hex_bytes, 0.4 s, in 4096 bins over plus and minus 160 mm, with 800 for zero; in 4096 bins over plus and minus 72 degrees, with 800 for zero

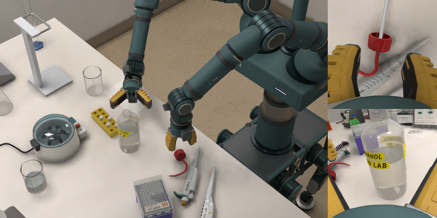R -145 1357 1338, -2 0 -100, -100 0 2, 87. L 28 1394 1198, 0 100 0, 93 0 37, 49. Camera 2375, -2 72 70, 100 2 0

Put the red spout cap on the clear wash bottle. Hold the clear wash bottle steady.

7C87FA83A80080080000A7FF800800800800800731
